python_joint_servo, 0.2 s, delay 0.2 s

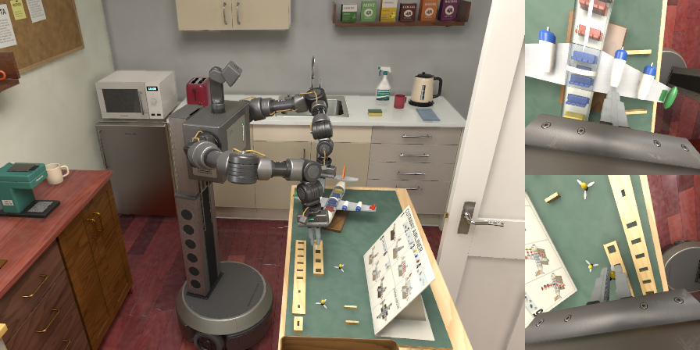R joints 108 42 -116 91 -73 4 42, 589 -382 143, 15 -7 -99, -98 -11 -14, 11. L joints 104 8 -110 91 -63 15 83, 530 29 127, -1 -15 -99, -100 4 0, 0. Torso joints 745. Base. Camera 821 -1629 1080, -29 84 -46, 95 32 -2
right.servo_j([1.890, 0.740, -2.028, 1.590, -1.278, 0.069, 0.729])
right.gripper.move(0.011)
left.servo_j([1.812, 0.140, -1.914, 1.597, -1.102, 0.254, 1.444])
left.gripper.move(0.000)
torso.move(0.745)
base.move(0.000, 0.000, 0.000)

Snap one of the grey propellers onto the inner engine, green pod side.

right.servo_j([1.826, 0.757, -1.836, 1.745, -1.155, 0.232, 0.995])
right.gripper.move(0.000)
left.servo_j([1.813, 0.141, -1.914, 1.597, -1.103, 0.255, 1.444])
